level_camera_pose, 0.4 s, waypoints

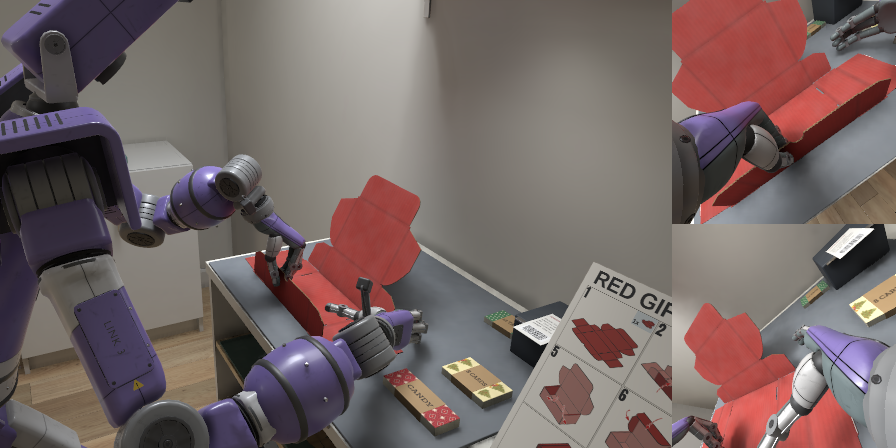R 72 523 904, -38 26 89, 91 27 31, 96, tips 15 -36 106, 21 130 107, 5 130 108, -12 131 104. L -96 543 1053, -12 98 -16, -92 -17 -35, 0, tips 15 -38 124, 20 -50 126, 4 -50 124, -12 -47 122. Base. Camera 1411, 1 37 93, 100 -2 0
R518631476462526589591527531096t500500500i500500500m500500500r500500500 L476636513488598484408483465000t500500500i500500500m500500500r500500500 B500500500

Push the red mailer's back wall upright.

R508632486463526589592526531096t500500499 L475637513487598484408482465000t502480492i499512495m500502499r501503499
